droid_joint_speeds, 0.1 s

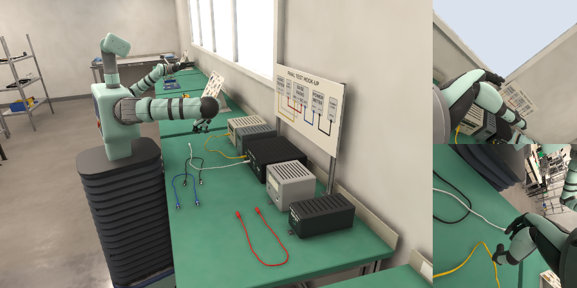R joints 82 54 -83 106 130 -61 -67, 419 -63 973, 30 12 -95, -68 72 -13, 15, tips 14 20 90, 14 59 91, 5 37 62. L joints 31 66 -1 117 121 -32 80, 468 195 1312, -2 -98 18, -100 2 3, 81, tips 13 10 103, 18 -89 104, 3 -89 105. Torso joints 295. Base. Camera -135 -1375 1553, 40 82 -42, 88 -46 -7

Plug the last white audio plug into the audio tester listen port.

[0.10, -0.70, -0.01, -0.31, 0.02, -0.30, -0.14, 0.81, 0.000, 0.000, 0.000, 0.000, 0.000, 0.000, 0.000, 0.000, 0.000, 0.00, -0.01, 0.00, -0.01, 0.01, -0.01, -0.01, 0.00, 0.000, 0.000, 0.000, 0.000, 0.000, 0.000, 0.000, 0.000, 0.000, 0.000, 0.000, 0.000, 0.00]
